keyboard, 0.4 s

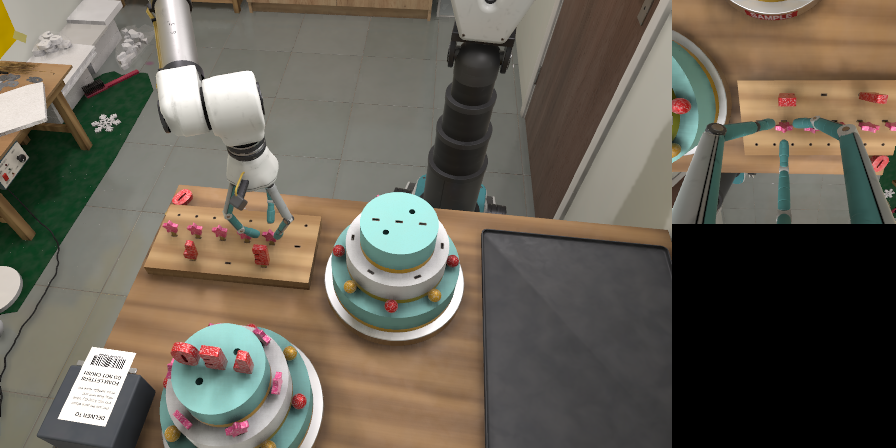R -159 737 559, 0 100 0, -79 0 61, 32, tips 0 -22 199, 19 11 200, -19 11 200. Base. Camera 1638, -3 79 61, 100 4 0

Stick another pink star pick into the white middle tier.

> f16 k1 x7 thumb 0 1 0 index 0 0 -1 middle 1 0 0
